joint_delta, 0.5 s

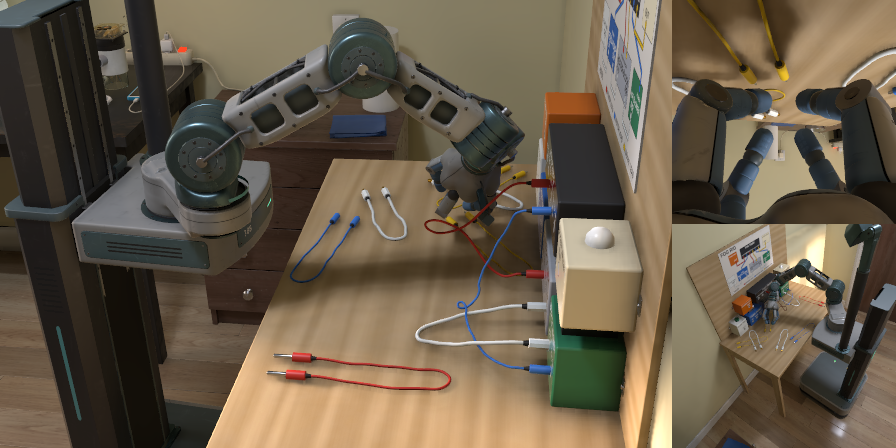R joints 48 -63 54 80 -59 38 -105, 501 209 855, -30 62 -73, -85 16 49, 38, tips 0 -29 158, 28 0 157, 0 29 158, -29 0 158. Torso joints 560. Base. Camera 676 -1212 1551, -24 85 -47, 97 25 -5

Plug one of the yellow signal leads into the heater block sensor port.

R497502507494507493496500t500500500i500500500m500500500 B500500500
